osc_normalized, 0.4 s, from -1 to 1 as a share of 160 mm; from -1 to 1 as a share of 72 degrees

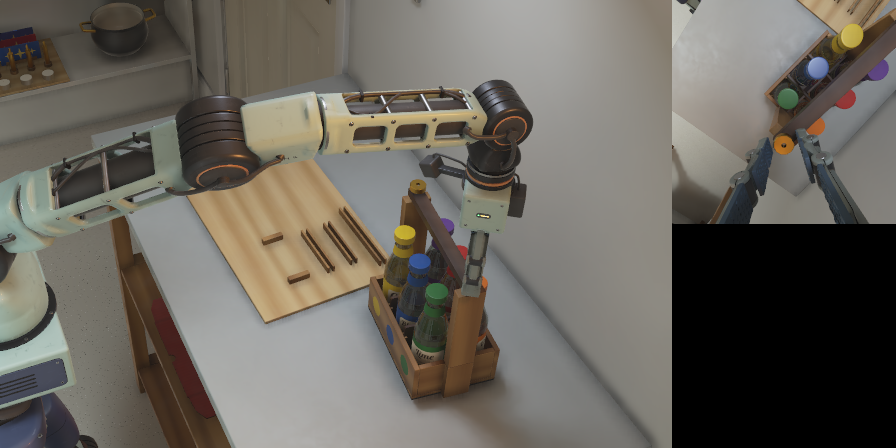R 660 -216 274, 0 0 -100, 58 81 1, 36. Base. Camera 35 -1055 1309, 32 66 -68, 91 -41 3

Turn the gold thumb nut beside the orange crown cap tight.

[-0.002, 0.000, 0.000, 0.006, -0.002, -0.129, 1.00, 0.000, 0.000, 0.000]
